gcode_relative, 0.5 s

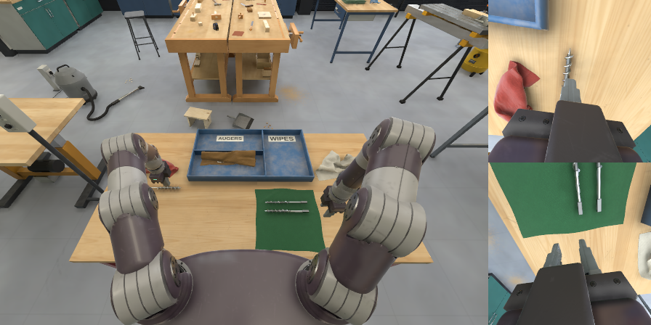R 357 -345 911, 1 0 -100, 100 1 1, 36. L 516 381 865, 0 -1 -100, -100 5 0, 0. Base. Head 0 52. Camera 19 0 1672, 61 0 -79, 0 -100 0

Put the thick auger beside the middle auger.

T1 G91 G1 X-0.1 Y0.0 Z0.0
T2 G91 G1 X4.6 Y21.2 Z-7.4 A0.1 B0.1 C2.4 S41.8
